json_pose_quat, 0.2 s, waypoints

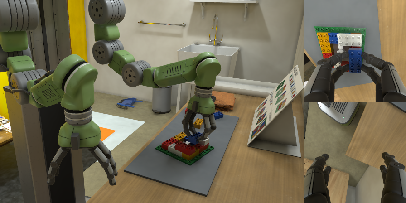R 431 -282 927, 0 0 -100, 82 57 0, 126, tips 18 -74 147, 18 74 147, -18 74 147, -18 -74 147. L 533 162 883, -1 -9 -100, 99 -14 0, 25, tips 18 20 146, 18 -21 146, -18 -20 146, -18 21 146. Base. Camera 880 -659 1333, -52 78 -35, 83 56 2
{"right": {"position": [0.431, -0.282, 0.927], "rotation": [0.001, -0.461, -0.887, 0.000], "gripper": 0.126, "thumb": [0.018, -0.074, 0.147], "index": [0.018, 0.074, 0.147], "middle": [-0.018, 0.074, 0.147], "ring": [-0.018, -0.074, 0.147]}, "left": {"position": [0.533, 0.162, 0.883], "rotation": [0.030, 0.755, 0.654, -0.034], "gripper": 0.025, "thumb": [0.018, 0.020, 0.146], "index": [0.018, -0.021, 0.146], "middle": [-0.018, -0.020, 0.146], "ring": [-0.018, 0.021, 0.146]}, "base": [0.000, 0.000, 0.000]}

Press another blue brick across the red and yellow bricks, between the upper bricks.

{"left": {"rotation": [0.028, 0.755, 0.654, -0.034], "gripper": 0.010, "thumb": [0.018, -0.005, 0.134], "index": [0.018, 0.015, 0.127], "middle": [-0.018, 0.017, 0.127], "ring": [-0.018, -0.015, 0.127]}}
